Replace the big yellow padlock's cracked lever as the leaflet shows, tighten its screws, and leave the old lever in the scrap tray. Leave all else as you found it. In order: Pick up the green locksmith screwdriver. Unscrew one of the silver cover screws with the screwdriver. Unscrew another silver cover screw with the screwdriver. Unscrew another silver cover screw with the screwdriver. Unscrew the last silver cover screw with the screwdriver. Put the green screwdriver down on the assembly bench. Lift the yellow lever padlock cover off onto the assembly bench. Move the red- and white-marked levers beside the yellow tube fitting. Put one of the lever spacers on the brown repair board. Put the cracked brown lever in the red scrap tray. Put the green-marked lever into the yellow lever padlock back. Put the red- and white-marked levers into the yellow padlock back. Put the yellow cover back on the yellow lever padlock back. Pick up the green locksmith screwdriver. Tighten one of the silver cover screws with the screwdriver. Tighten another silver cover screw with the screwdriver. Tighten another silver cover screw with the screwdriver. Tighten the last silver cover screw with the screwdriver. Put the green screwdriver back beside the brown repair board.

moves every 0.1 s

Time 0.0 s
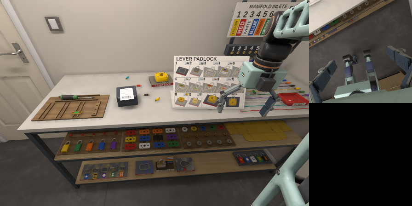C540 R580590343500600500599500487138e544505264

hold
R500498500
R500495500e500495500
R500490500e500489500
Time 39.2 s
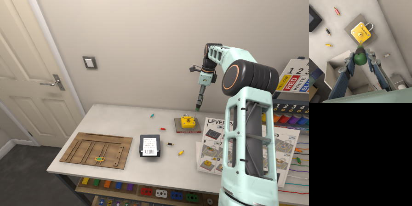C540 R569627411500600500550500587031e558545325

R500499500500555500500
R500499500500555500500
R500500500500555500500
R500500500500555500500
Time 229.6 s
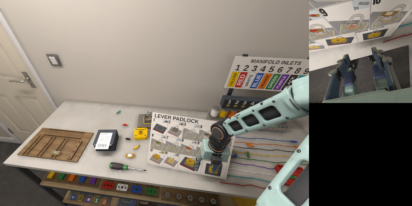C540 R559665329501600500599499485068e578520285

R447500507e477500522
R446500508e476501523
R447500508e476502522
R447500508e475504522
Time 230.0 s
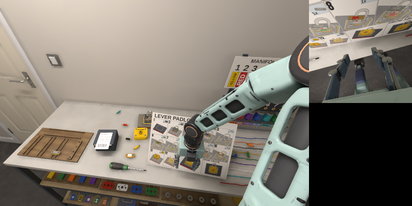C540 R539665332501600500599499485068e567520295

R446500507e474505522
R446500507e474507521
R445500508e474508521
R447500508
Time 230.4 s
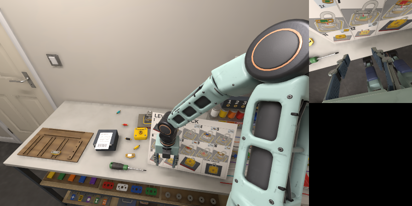C540 R512665336501600500599499485068e555523305

R447500508
R447500508
R446500509e473514519
R446500510
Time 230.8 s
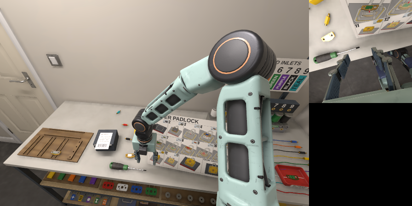C540 R492665339501600500599499485068e542528313

R447499511
R447499511500499501500
R446500511e470520514
R447500511e470522513
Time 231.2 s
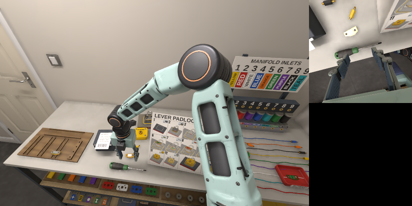C540 R465665345500600499599499486068e529536320

R446499512e468522511
R446499512e466523509
R447500511501499500500e465524507
R448500511
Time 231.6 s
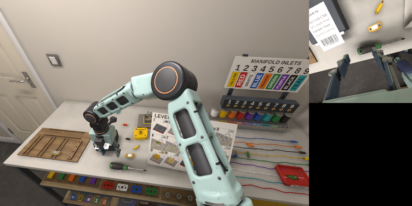C540 R442665350501600500599499487068e514547325

R448500511501499501500
R455500510
R465500508
R481499504
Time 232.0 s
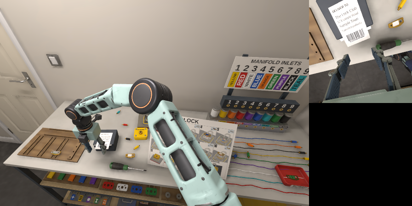C540 R426665354501600500599499487068e499558324

hold
hold
hold
hold
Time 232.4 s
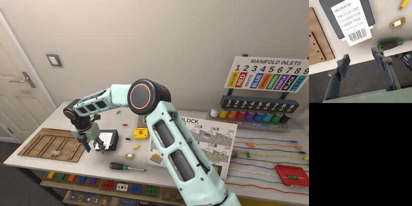C540 R424665354500600500599500487068e498558324

B500503500
B500506500
B500511500
B500515500
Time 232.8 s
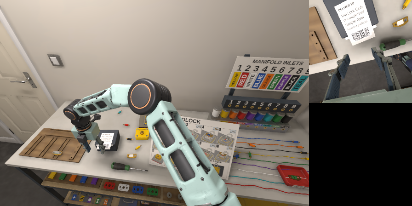C540 R424665354500600500599500487068e499558324

B500519500
B500523500
B500527499
B500529499
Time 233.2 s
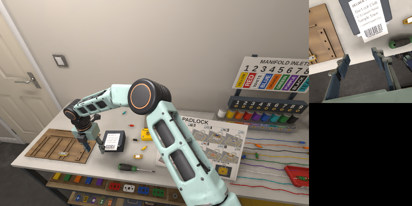C540 R424665354500600500599500487068e500558324

B500532500
B500534500
B500536500
B500537500
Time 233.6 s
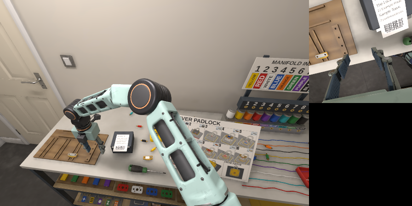C540 R424665354500600500599500487068e498558324

B500538500
B500538499
B500537499
B500536499
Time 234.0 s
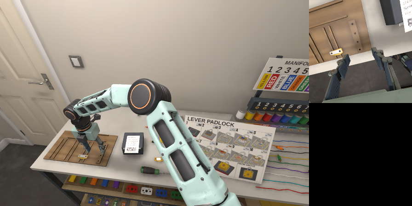C540 R424665354500600500599500487067e500558324

B500534500
B500532500
B500530500
B499527500
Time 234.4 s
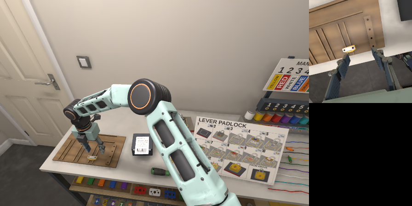C540 R424665354500600500599500487068e500558324

B499524500
R500500500 B500521500
B501517500
B500512499
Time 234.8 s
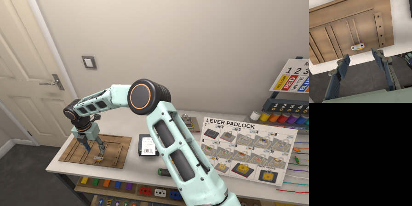C540 R424665354500600500599500487068e499558324

B500508499
hold
hold
hold
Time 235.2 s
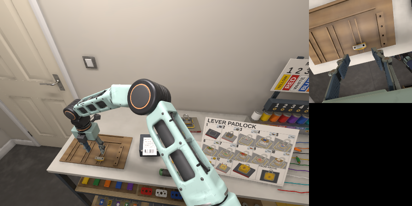C540 R424665354500600500599500487068e498558324

hold
hold
hold
R499507501
R498514502499499500500
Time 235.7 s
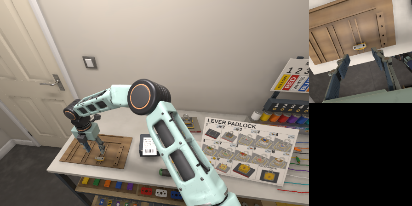C540 R424666354500600500599500487067e498559324

R498522502
R499527502
R500524501
R500518500
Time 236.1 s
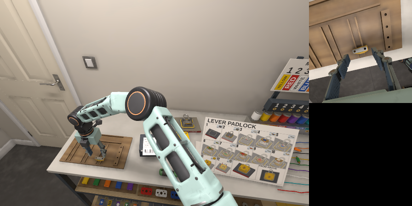C540 R423676355501600499599499488068e495565326

R500510500
R500504500
hold
hold
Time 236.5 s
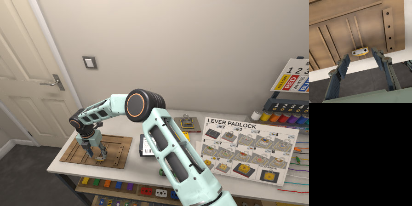C540 R423679355500600500599500488068e495567326

R500507500
R499514500
R499516500
R500513500
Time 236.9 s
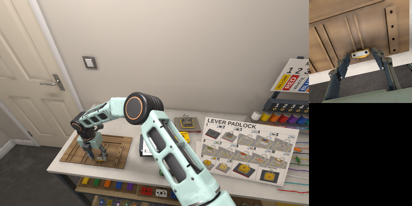C540 R423684355500600499599499488068e494570326

R500508500
hold
hold
hold
R501500500500500500480
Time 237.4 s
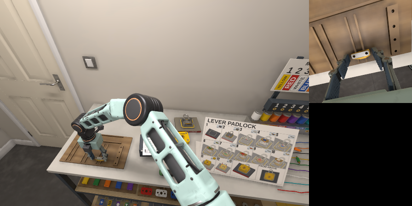C540 R423685355500600500599500488068e493571326

hold
hold
hold
hold
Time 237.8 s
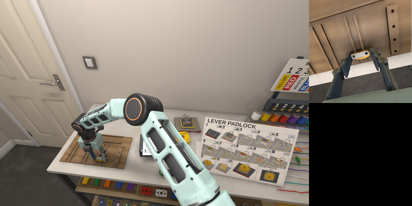C540 R423685355500600500599500488054e493571326

hold
hold
R500500500500500500504
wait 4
R502489502e507495502
R505476503
R512462506
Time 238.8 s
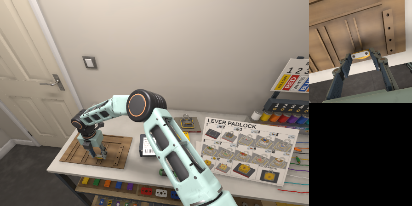C540 R425679356500600500599500488054e496568327

R520457509500500500500
R532464515
R542478519
R548490523499499500500e537487508
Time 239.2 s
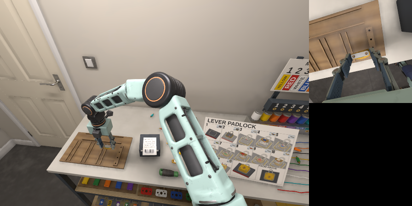C540 R440665363499600500599501489054e508555327

R550497525499498500500e538493509
R550500524500498499500e535494507
R551500524
R551500524500499499500
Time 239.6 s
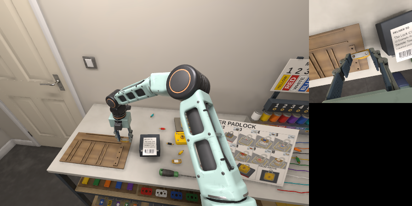C540 R462665373500600500600500491054e524552330

R550500524
R550500524500499500500
R550500524500498500500e533502502
R551500524e532504502
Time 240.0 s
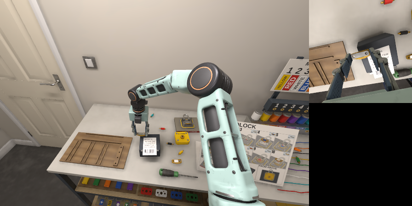C540 R484665384500600500600500493054e538551331

R550500524500499499500e529505501
R551500524500499499500e528505500
R550500524500498500500
R550500524
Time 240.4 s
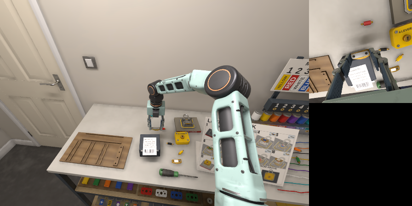C540 R507665394500600499600500496054e551554331

R550500524501499499500
R551500524501499499500
R551500524500499500500
R550500525500498500500e520517502
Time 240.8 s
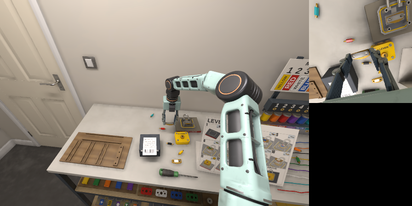C540 R526665403500600500600500497054e560558331

R550500525e519519502
R550500524501499499500
R549500523501499499500
R549502524501499499500
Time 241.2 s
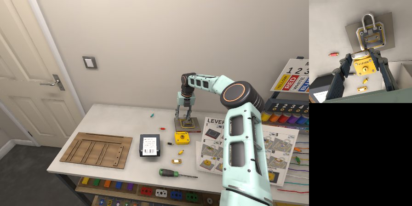C540 R551665415500600499600500499054e567567333

R544507521501499500500
R527516513
R509522505
R500515502
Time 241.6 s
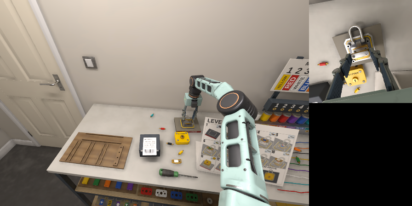C540 R561672419500600500600500500054e568577335

R499505500
R500500500
hold
R500501500
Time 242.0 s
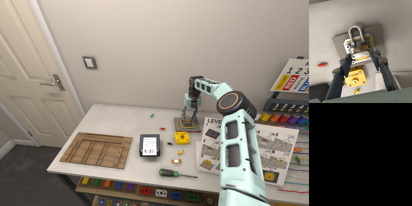C540 R561673419500600500600500500054e567577335

R500505500500499500500
R501510501
R500511501
R500511501
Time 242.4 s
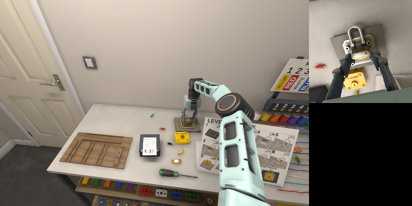C540 R561677419500600500600500501054e567579336

R500509500
R500508500
R500505500
hold
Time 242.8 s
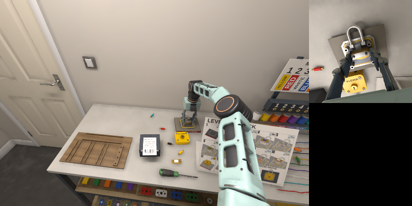C540 R561680419500600500600500501054e567582336

hold
hold
R500500500500500500511
hold
hold
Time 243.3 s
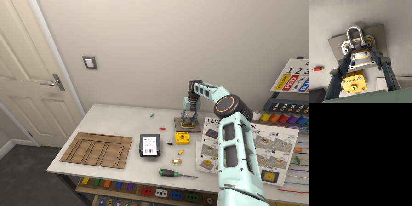C540 R561680419500600500600500501066e567582336

hold
hold
hold
R500489500
R498477498e504486497
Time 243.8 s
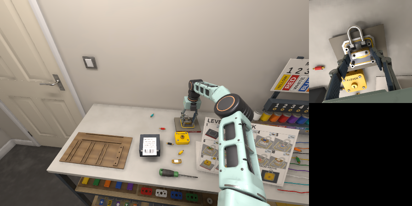C540 R561678419500600500600500501066e567581336

R493469488e511472491
R486471476
R479479465
R475489458
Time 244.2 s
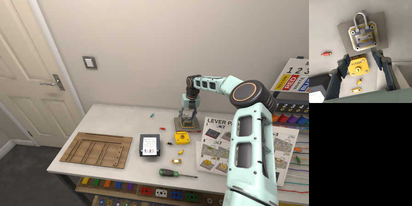C540 R554666408501600501600499501066e572564330

R476496454
R478499452e506468481
R480500450e506472481
R483501449
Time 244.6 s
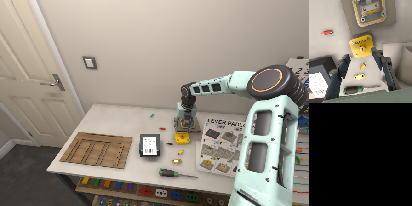C540 R544665387501600501600499501066e574549321

R484502449498500501500
R484504449
R486509451
R487515453e495487491
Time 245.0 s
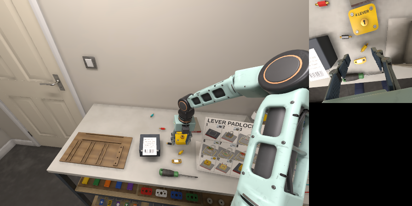C540 R538668365500600501600500501066e572537313

R488523457e493495499
R489529463e490501506
R493529478e491508512
R497525491e494512513
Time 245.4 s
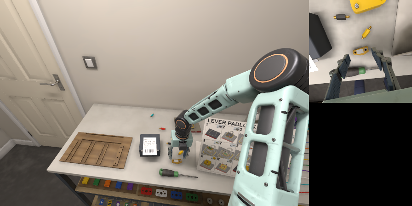C540 R534680352500600500600500501066e568537315

R500515497e497509509
Re500503503
hold
R500500500
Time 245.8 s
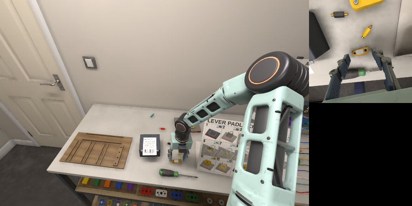C540 R533682352500600500600500501066e568539317

R500501501
R500508501
R500514500
R500516500
